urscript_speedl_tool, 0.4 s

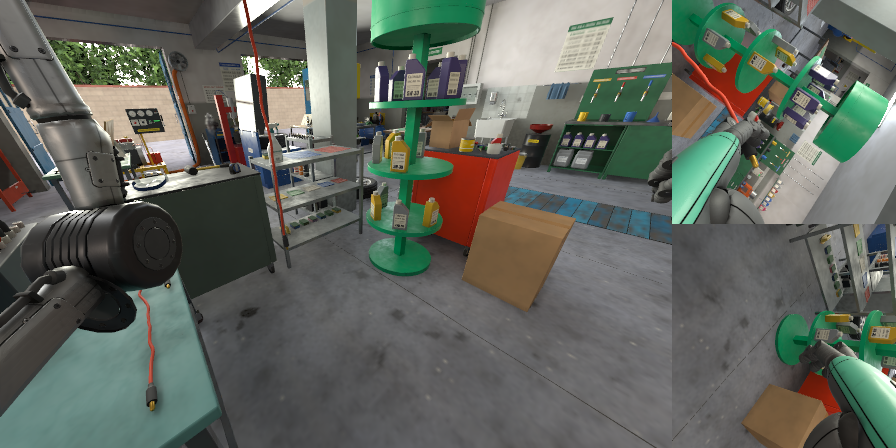R 436 93 193, 59 80 12, -55 30 78, 96, tips 15 -36 106, 21 130 107, 4 130 108, -13 131 104, -30 124 85. L -160 -257 421, 57 -65 50, -17 -69 -71, 96, tips 15 36 106, 21 -130 107, 7 -130 108, -16 -131 104, -31 -125 83. Base. Head 10 15. Camera 1242, -2 46 89, 100 4 0

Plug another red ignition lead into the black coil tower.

speedl(in_tool([0.000, 0.000, 0.000, 0.00, 0.00, 0.00]), a=5) # right
rq_move(0) # right
set_thumb([0.000, 0.000, 0.000]) # right
set_index([0.000, 0.000, 0.000]) # right
set_middle([0.000, 0.000, 0.000]) # right
set_ring([0.000, 0.000, 0.000]) # right
set_little([0.000, 0.000, 0.000]) # right
speedl(in_tool([0.000, 0.000, 0.000, 0.00, 0.00, 0.00]), a=5) # left
rq_move(0) # left
set_thumb([0.000, 0.000, 0.000]) # left
set_index([0.000, 0.000, 0.000]) # left
set_middle([0.003, -0.001, -0.001]) # left
set_ring([0.000, 0.000, 0.000]) # left
set_little([0.000, 0.000, 0.000]) # left
set_base([0.030, 0.087, 0.613])
set_head([0.00, 0.00])
